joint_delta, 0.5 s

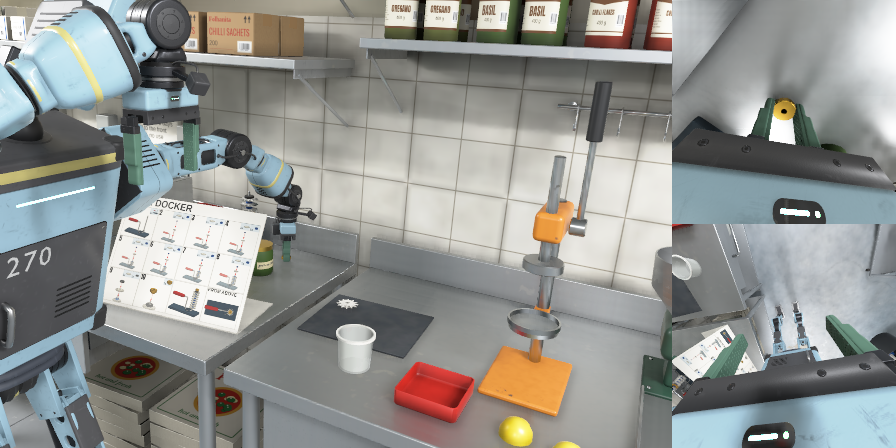R joints 136 13 -79 72 -63 115 -112, 429 -52 491, 0 0 -100, 0 -100 0, 110. L joints -39 105 -40 49 4 50 134, 136 831 15, -1 0 -100, 57 -82 -1, 27. Torso joints 491. Base. Camera 1030 -730 684, -40 87 -29, 90 43 5

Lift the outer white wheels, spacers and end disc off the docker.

L499501502502499498501519 B500500500
